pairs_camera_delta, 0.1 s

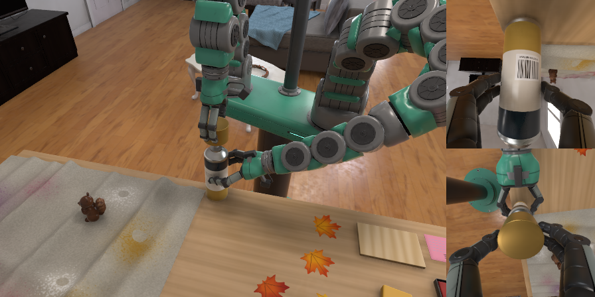R -19 -50 768, -1 78 63, -33 59 -73, 55, tips 0 -37 145, 12 36 146, -12 35 146. L -13 63 857, -83 18 52, -33 60 -73, 59, tips 0 38 145, 12 -38 146, -12 -37 146. Camera 1452, 0 -77 -63

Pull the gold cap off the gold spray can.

R: position x=+0 y=-4 z=-3 rotation rx=+0.2 ry=+0.1 rz=+0.0 grip=-15 thumb thumb_x=+0 thumb_y=+27 thumb_z=-8 index index_x=+0 index_y=-23 index_z=-5 middle middle_x=+0 middle_y=-22 middle_z=-5 | L: position x=+0 y=+0 z=+0 grip=-15 thumb thumb_x=+0 thumb_y=-29 thumb_z=-8 index index_x=+0 index_y=+24 index_z=-5 middle middle_x=+0 middle_y=+24 middle_z=-5
